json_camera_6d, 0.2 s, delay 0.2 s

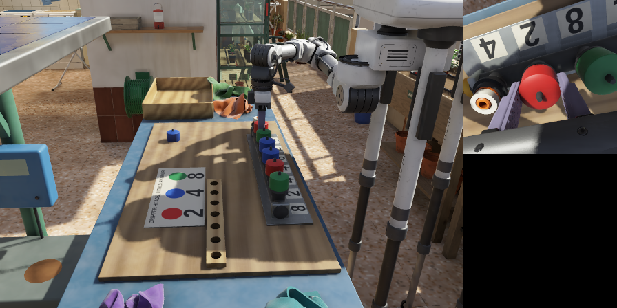R 95 -91 1254, 0 91 42, -1 42 -91, 45. Base. Camera 548, 0 -91 -42
{"arm": {"position": [0.095, -0.091, 1.254], "rotation": [1.000, 0.005, -0.005, -0.007, 0.420, -0.907], "gripper": 0.045}, "base": [0.000, 0.000, 0.000]}

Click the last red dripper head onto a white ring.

{"arm": {"position": [0.095, -0.079, 1.259], "rotation": [1.000, 0.005, -0.005, -0.007, 0.420, -0.907], "gripper": 0.035}, "base": [0.000, 0.000, 0.000]}
